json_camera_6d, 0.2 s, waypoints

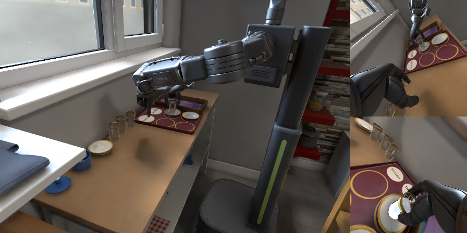R -13 -70 1179, -7 90 43, -99 -10 5, 39, tips 12 14 105, 20 65 105, 5 65 105, -8 36 47, -18 35 42. L -110 -20 877, -5 90 43, 18 43 -88, 21, tips 13 -16 105, 13 -63 106, 5 -37 63, -8 -34 55, -18 -33 50. Base. Camera 514, 5 -90 -43
{"right": {"position": [-0.013, -0.070, 1.179], "rotation": [-0.087, 0.426, -0.901, -0.994, -0.101, 0.048], "gripper": 0.039, "thumb": [0.012, 0.014, 0.105], "index": [0.020, 0.065, 0.105], "middle": [0.005, 0.065, 0.105], "ring": [-0.008, 0.036, 0.047], "little": [-0.018, 0.035, 0.042]}, "left": {"position": [-0.110, -0.020, 0.877], "rotation": [0.983, -0.036, 0.180, 0.177, 0.434, -0.883], "gripper": 0.021, "thumb": [0.013, -0.016, 0.105], "index": [0.013, -0.063, 0.106], "middle": [0.005, -0.037, 0.063], "ring": [-0.008, -0.034, 0.055], "little": [-0.018, -0.033, 0.050]}, "base": [0.000, 0.000, 0.000]}

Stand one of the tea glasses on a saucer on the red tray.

{"right": {"position": [-0.013, -0.071, 1.179], "rotation": [-0.087, 0.426, -0.901, -0.994, -0.101, 0.048], "gripper": 0.041, "thumb": [0.012, 0.012, 0.105], "index": [0.020, 0.066, 0.105], "middle": [0.005, 0.066, 0.105], "ring": [-0.008, 0.035, 0.047], "little": [-0.018, 0.035, 0.042]}, "left": {"position": [-0.110, -0.020, 0.877], "rotation": [0.983, -0.036, 0.180, 0.177, 0.434, -0.883], "gripper": 0.021, "thumb": [0.013, -0.016, 0.105], "index": [0.013, -0.063, 0.106], "middle": [0.005, -0.037, 0.062], "ring": [-0.008, -0.034, 0.055], "little": [-0.017, -0.033, 0.050]}, "base": [0.000, 0.000, 0.000]}
